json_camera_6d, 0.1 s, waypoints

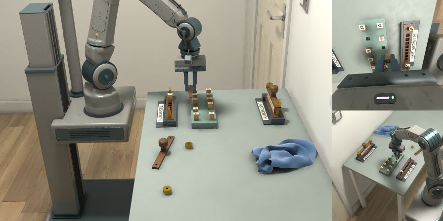R 91 -85 1656, 4 89 46, -100 2 4, 17. Camera 1594, -4 -88 -47
{"arm": {"position": [0.091, -0.085, 1.656], "rotation": [-0.029, 0.464, -0.885, -0.999, 0.023, 0.045], "gripper": 0.017}}

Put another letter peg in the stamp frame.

{"arm": {"position": [0.030, -0.108, 1.690], "rotation": [-0.028, 0.465, -0.885, -0.998, 0.029, 0.047], "gripper": 0.000}}
